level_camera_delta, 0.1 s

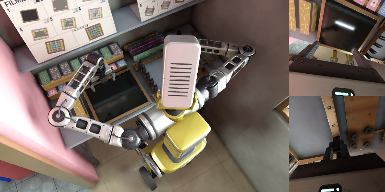R 243 1155 815, 0 100 0, 88 0 47, 21. L -229 995 590, 0 100 0, 83 0 56, 110. Base. Camera 2049, -1 89 46, 100 1 0

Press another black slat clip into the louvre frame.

R500513500500500500479 L500500501500500500500 B500500500
